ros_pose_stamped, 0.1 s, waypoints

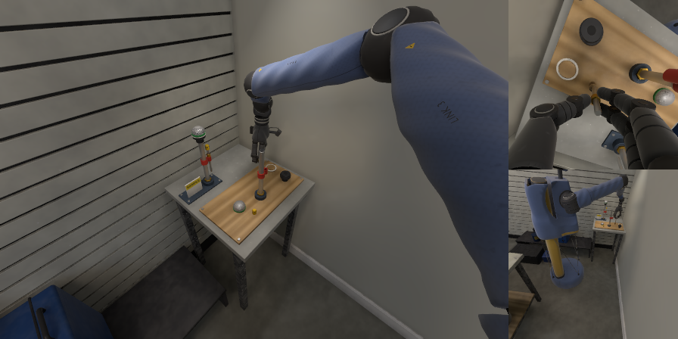R 893 141 883, -5 1 -100, -99 10 5, 8, tips 0 -15 176, 15 16 178, -15 14 178. Base. Head 11 40. Camera 141 15 1463, 74 15 -65, 20 -98 0
pose: {position: {x: 0.8931, y: 0.1410, z: 0.8830}, orientation: {x: 0.669, y: -0.742, z: -0.021, w: 0.015}}
gripper: {position: 0.0078}
thumb: {thumb_x: 0.0000, thumb_y: -0.0153, thumb_z: 0.1765}
index: {index_x: 0.0152, index_y: 0.0156, index_z: 0.1783}
middle: {middle_x: -0.0152, middle_y: 0.0145, middle_z: 0.1784}
base: {forward: 0.0000, left: 0.0000, turn_left: 0.000}
head: {pan: 0.200, tilt: 0.702}

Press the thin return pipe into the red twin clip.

pose: {position: {x: 0.8931, y: 0.1411, z: 0.8831}, orientation: {x: 0.668, y: -0.744, z: -0.021, w: 0.016}}
gripper: {position: 0.0005}
thumb: {thumb_x: 0.0000, thumb_y: -0.0114, thumb_z: 0.1765}
index: {index_x: 0.0152, index_y: 0.0110, index_z: 0.1783}
middle: {middle_x: -0.0152, middle_y: 0.0095, middle_z: 0.1783}
base: {forward: 0.0005, left: 0.0002, turn_left: 0.000}
head: {pan: 0.193, tilt: 0.705}
